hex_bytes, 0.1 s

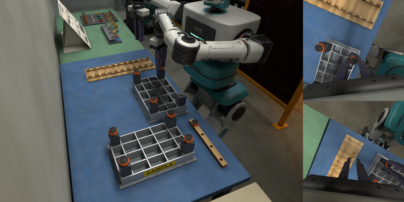R -69 493 1134, 0 100 -1, 65 -1 -76, 24. L 47 571 963, 0 100 0, 63 0 78, 33. Base. Camera 687, 0 64 76, 100 0 0

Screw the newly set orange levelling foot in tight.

800800800800800800D0780780A80380E7F3831FFE800800800
